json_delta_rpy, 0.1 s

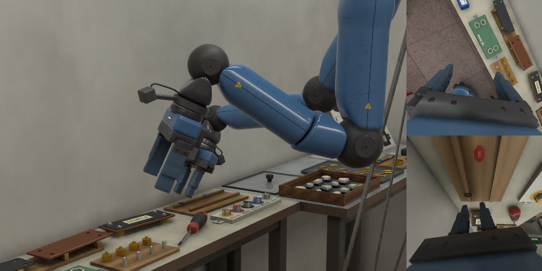R 610 -154 56, 23 48 -85, -97 17 -16, 26. L 402 401 231, 37 21 -91, 63 -77 8, 94. Base. Camera -159 1486 504, 39 -91 -16, -92 -40 -1

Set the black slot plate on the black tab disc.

{"right": {"position": {"x": 2.9, "y": -1.4, "z": -2.5}, "rotation": {"roll": -0.1, "pitch": -0.2, "yaw": 1.9}}}
